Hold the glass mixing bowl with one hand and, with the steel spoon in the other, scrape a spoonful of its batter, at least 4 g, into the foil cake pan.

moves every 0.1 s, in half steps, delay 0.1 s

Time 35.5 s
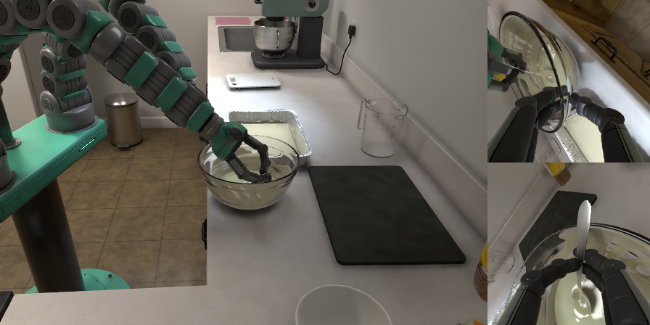C531 R516624449577561485445553435000t500508633i512515648m488515648e412545475 L486625483551574456455566560000t500508644i512491647m488491647e410535542

R494504519523500507500
R490496518525500507500
R491484514533498511500
R497472504540498514500
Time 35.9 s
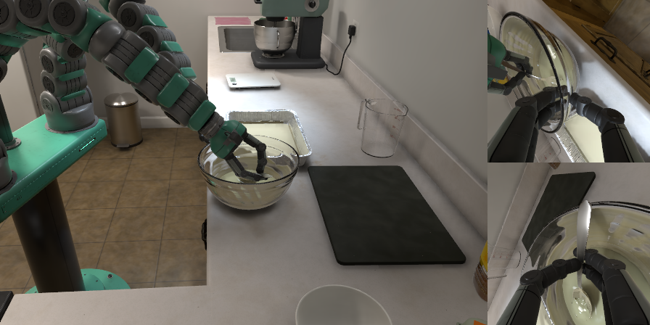C531 R515624453574567496442561445000t500508633i512515648m488515648e412546476 L486625483551574456455566560000t500508644i512491647m488491646e410535542

R504460493548498516500
R509450487552498517500
R518446510544492515500
R530452541531484510500
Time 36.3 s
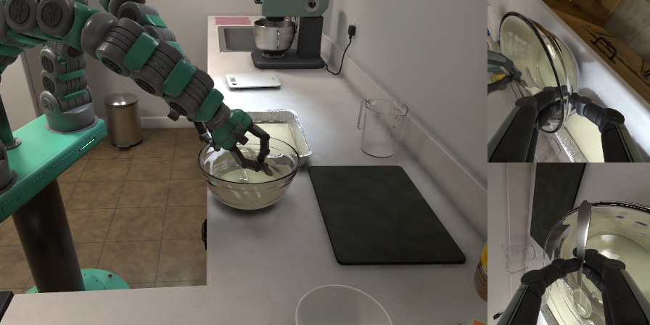C531 R516616453566572519435568467000t500508633i512515648m488515648e413544463 L486625483551574456455566560000t500508644i512491647m488491646e410535542

R542466576513478505500
R550482598502472500500
R556494607493468494500
R561494604488466489500
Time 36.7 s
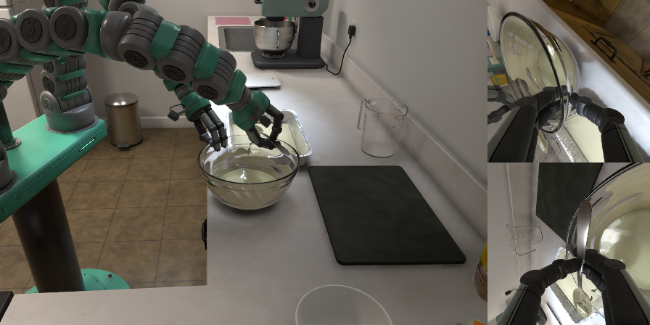C531 R525610470558573535438568461000t500509633i512515648m488515648e421548457 L486625483551574457455566560001t500508644i512491647m488491646e410535542

R561496592484468487500
R556496575485472485500
R539496549488480487500e536550501
R518498520e517528495
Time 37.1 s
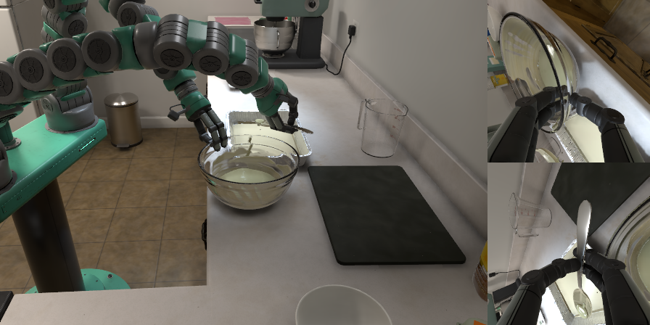C531 R536609489556573539455567441000t500508633i512514648m488515648e432559460 L486625483551574457455566560000t500508644i512491647m488491646e410535542

Re503508496
hold
hold
hold
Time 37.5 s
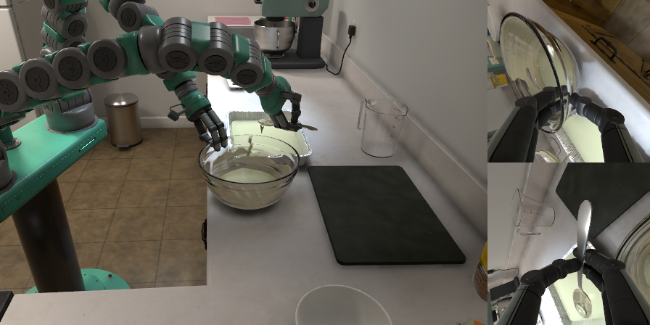C531 R537609489557572539457567439000t500509633i512514648m488515648e435563460 L486625483551574456455566560000t500508644i512491647m488491646e410535542

hold
hold
hold
hold
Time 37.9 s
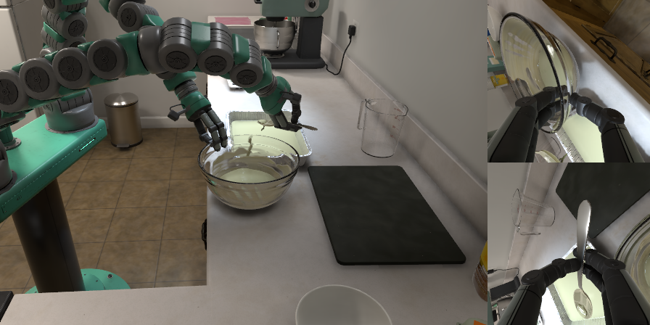C531 R537609489557572539457567439000t500508633i512514648m488515648e434563460 L486625483551574456455566560000t500508644i512491647m488491646e410535542

hold
R496496511495488485500e478480516
R490492520488476469500e460470527
R485490522482474460500e450474535
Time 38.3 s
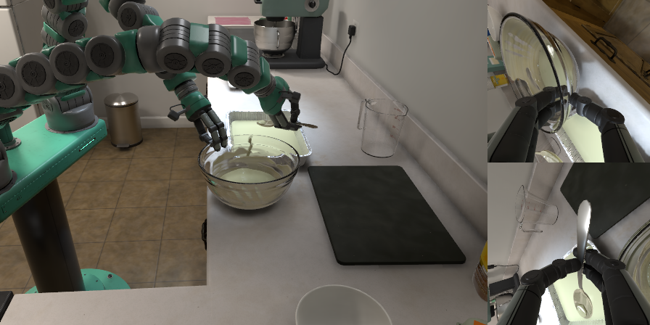C531 R537608492561568541470568433000t500509633i512514648m488515648e431559463 L486625483551574456455566560000t500508644i512491647m488491646e410535542

R485490522480474457500e452488535
R485488523480474459500e458498536
R485490523480474459500e464504536
R487490524480474459500e470508535
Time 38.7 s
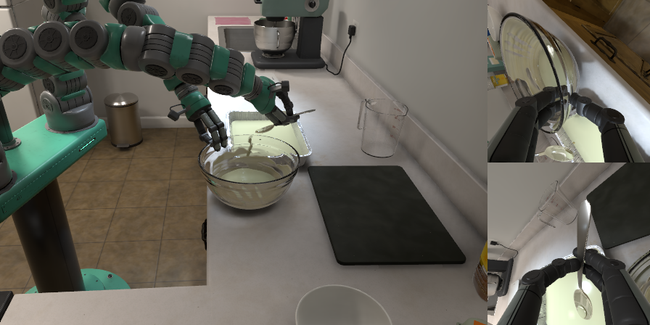C531 R534606496570556544499563422000t500508633i512514648m488515648e423558468 L486625483551574456455566560000t500508644i512491647m488491646e410535542

R487490524480474459500e477508534
R489488526481474462500e486506530
R487488524481474462500e491504527
R489484524479474461500e496502520
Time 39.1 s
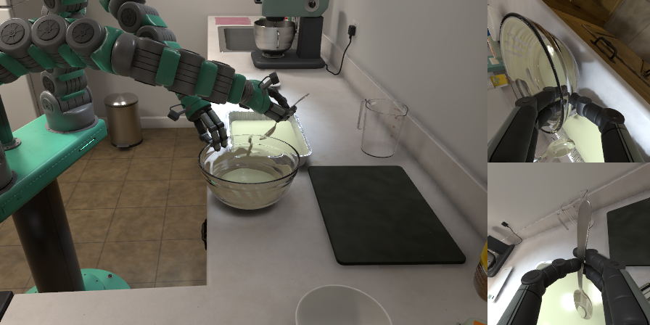C531 R531604501576541551530547417000t500508633i512514648m488515648e418560476 L486625483551574456455566560001t500508644i512491647m488491646e410535542

R490488520479476461500e500502510
R489490524481476463500e503508505
R487492522482476466500
R493492517487482475500
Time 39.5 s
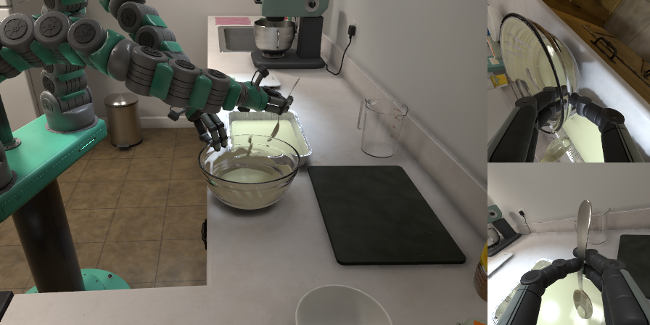C531 R529601506576528559555523419000t500508633i512514648m488515648e418560478 L486625483551574456455566560001t500508644i512491647m488491646e410535542

hold
hold
hold
hold
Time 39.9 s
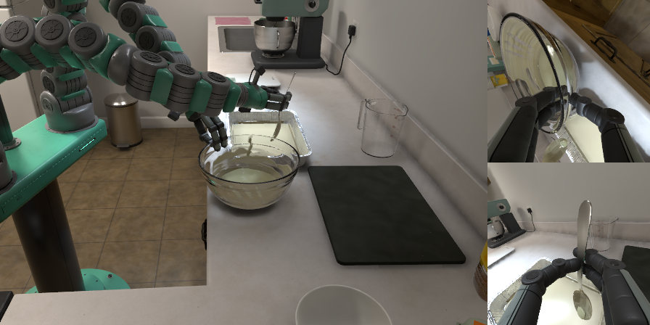C531 R528600508574525562561515422000t500508633i512514648m488515648e418562478 L486625483551574456455566560001t500508644i512491647m488491646e410535542

R500500500500500498500
hold
hold
hold
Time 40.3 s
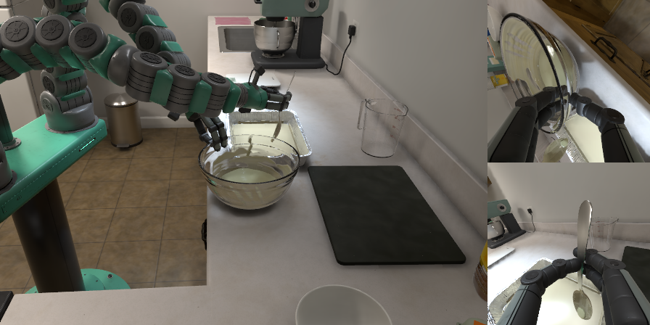C531 R528600508574524562561514422000t500509632i512515648m488515648e418563478 L486625483551574456455566560001t500508644i512491647m488491646e410535542

hold
hold
hold
hold
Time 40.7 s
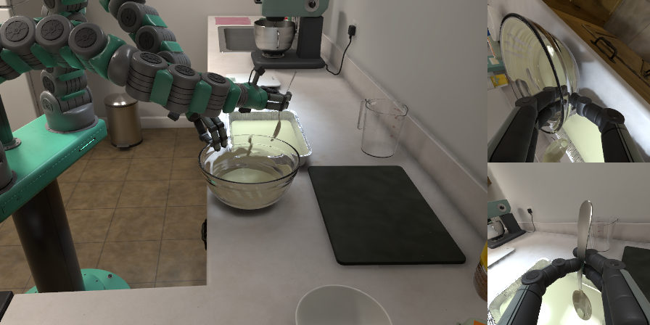C531 R528600508574524562561514422000t500508633i512514648m488515648e418563478 L486625483551574456455566560001t500508644i512491647m488491646e410535542

hold
hold
hold
hold
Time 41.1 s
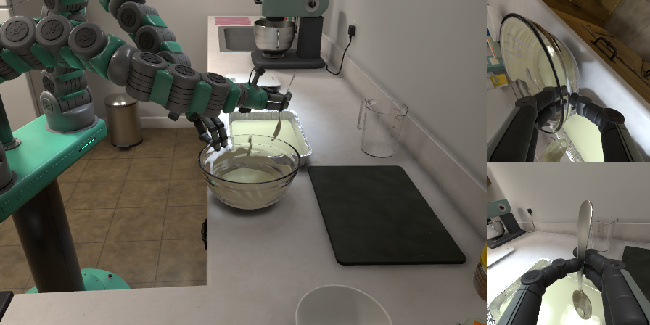C531 R528600508574524562561514422000t500509632i512515648m488515648e418563478 L486625483551574456455566560001t500508644i512491647m488491646e410535542

hold
hold
hold
hold
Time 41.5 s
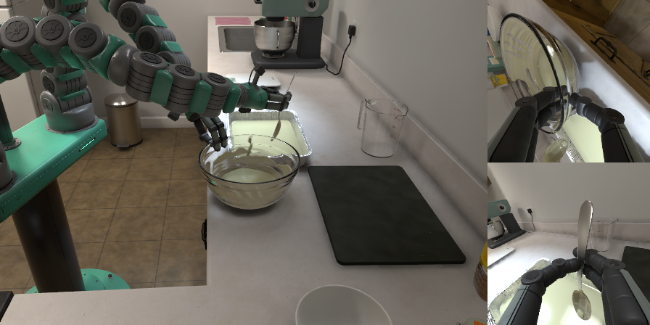C531 R528600508574524562561514422000t500508633i512514648m488515648e418563478 L486625483551574456455566560001t500508644i512491647m488491646e410535542

hold
hold
hold
hold
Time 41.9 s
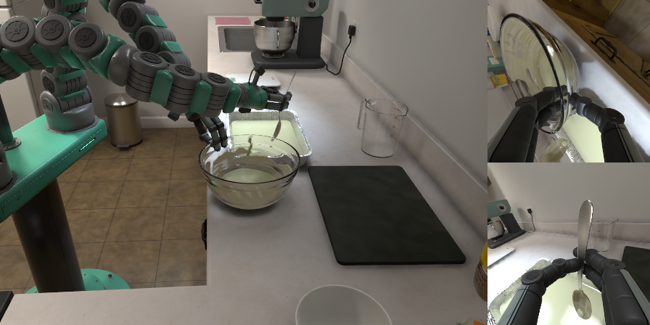C531 R528600508574524562561514422000t500508633i512514648m488515648e418563478 L486625483551574456455566560001t500508644i512491647m488491646e410535542

hold
hold
Ri500500499m500500499
Ri500500498m500500498
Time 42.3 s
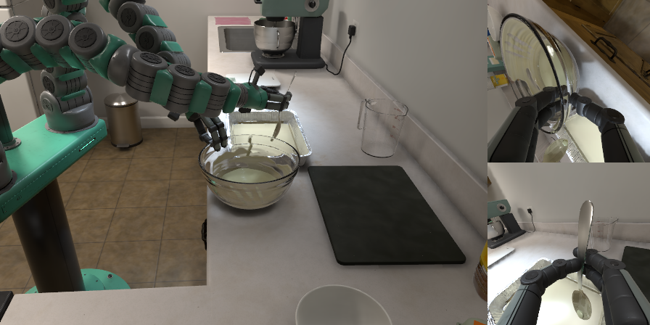C531 R528600508574524562561514422000t500509632i512515648m488515648e418563478 L486625483551574456455566560001t500508644i512491647m488491646e410535542

Ri500501498m500499497
Ri500499497m500495497
Ri500494496m500491496
Ri500490496m500487496
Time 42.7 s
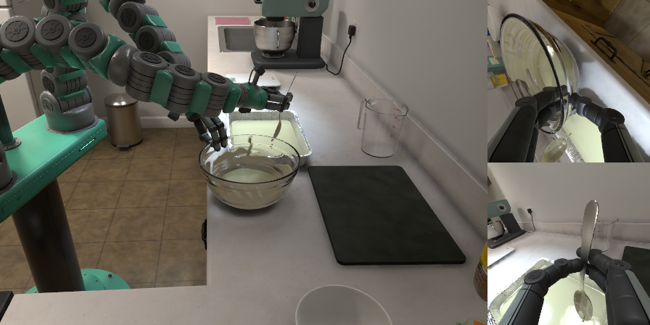C531 R528600508574524562561514422000t500511632i512519647m488519647e418563478 L486625483551574456455566560001t500508644i512491647m488491646e410535542

hold
hold
Ri500494501m500496500
Ri500492501m500494500
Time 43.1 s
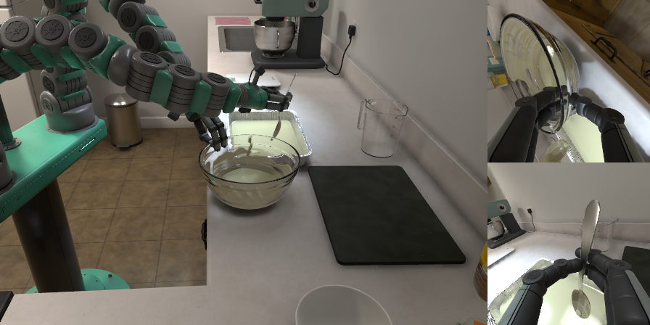C531 R528600508574524562561514422000t500511632i512518646m488517646e418563478 L486625483551574456455566560001t500508644i512491647m488491646e410535542

Ri500492501m500491500
Ri500490500m500488499
Ri500488497m500486497
Ri500487494m500486494
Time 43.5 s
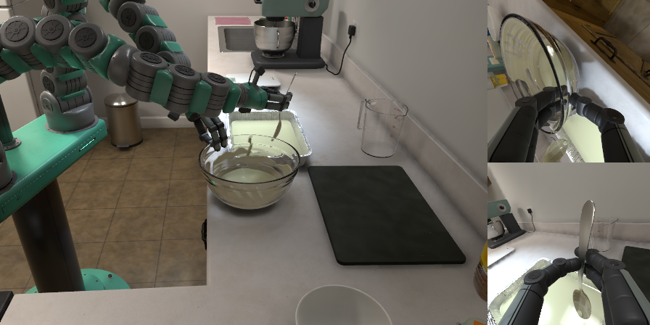C531 R528600508574524562561514422000t500509634i512516649m488516649e418563478 L486625483551574456455566560001t500508644i512491647m488491646e410535542

hold
hold
Ri500501497m500501497
Ri500502498m500503498
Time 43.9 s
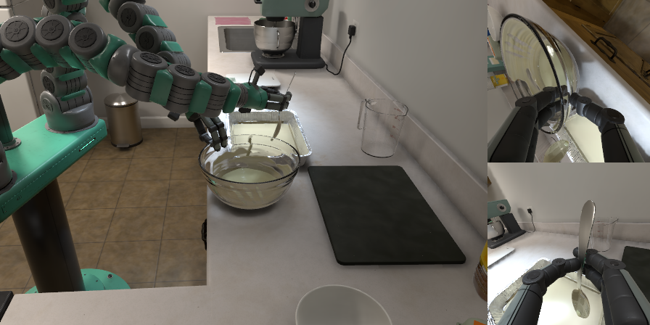C531 R528600508574524562561514422000t500508633i512515648m488515648e418563478 L486625483551574456455566560001t500508644i512491647m488491646e410535542

Ri500502498m500503498
Ri500497497m500497497
Ri500493498m500491497
Ri500488498m500486497
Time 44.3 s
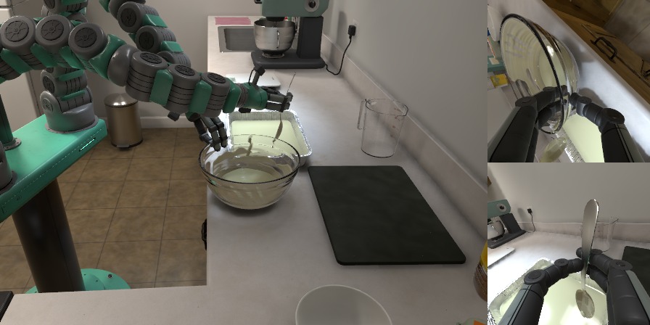C531 R528600508574524562561514422000t500511632i512519646m488520646e418563478 L486625483551574456455566560001t500508644i512491647m488491646e410535542

hold
Ri500496501m500496501
Ri500496500m500495500
Ri500495500m500494500
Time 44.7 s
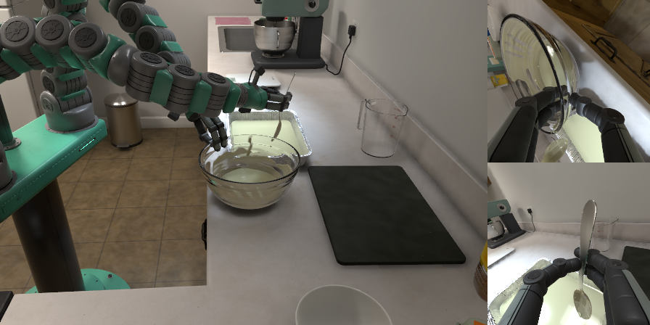C531 R528600508574524562561514422000t500509634i512517648m488517648e418563478 L486625483551574456455566560001t500508644i512491647m488491646e410535542

Ri500492498m500491498
Ri500490497m500489497
Ri500489495m500488495
hold
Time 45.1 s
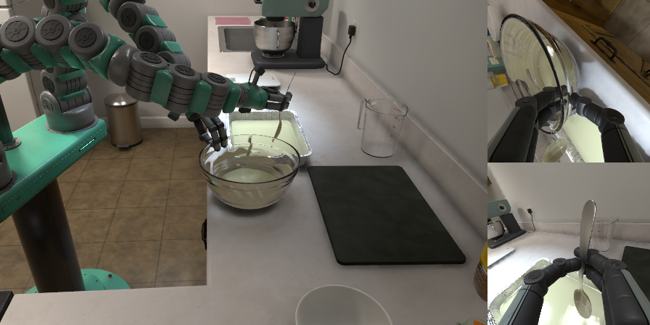C531 R528600508574524562561514422000t500509634i512516648m488516648e418563478 L486625483551574456455566560001t500508644i512491647m488491646e410535542

hold
Ri500500499m500500499
Rm500500498
hold
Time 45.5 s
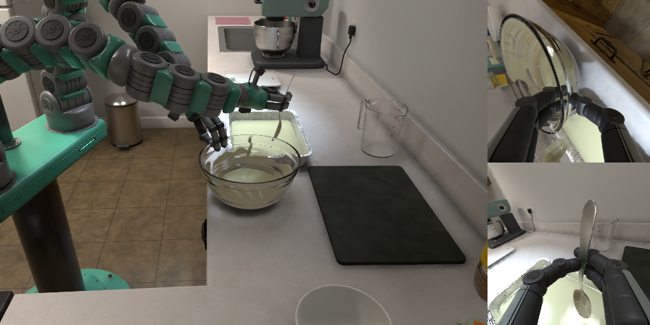C531 R528600508574524562561514422000t500509633i512517647m488517647e418563478 L486625483551574456455566560001t500508644i512491647m488491646e410535542

Ri500495498m500496497
Ri500492498m500492497
Ri500489497m500489497
hold
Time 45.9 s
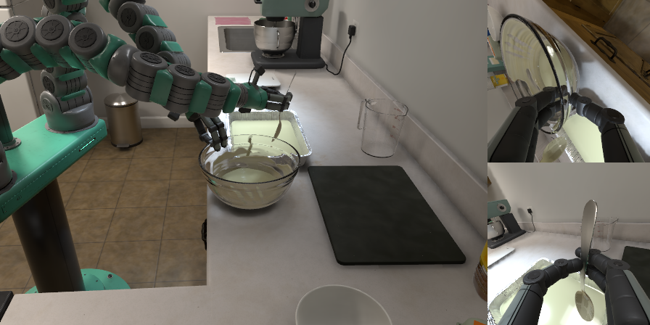C531 R528600508574524562561514422000t500511632i512517647m488518646e418563478 L486625483551574456455566560001t500508644i512491647m488491646e410535542

hold
R500498498500502502500
R500486488503510513500
R501472476507518524500
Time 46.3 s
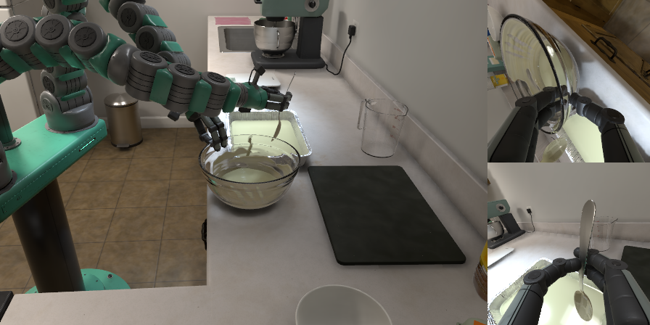C531 R528600507575525561559515421000t500509633i512515647m488516647e418562478 L486625483551574456455566560001t500508644i512491647m488491646e410535542

R499462467510526533500
R499458457511532537500i500499500m500498500
R498460440513538537500m500497500
R495468425515544536500i500497499m500495500
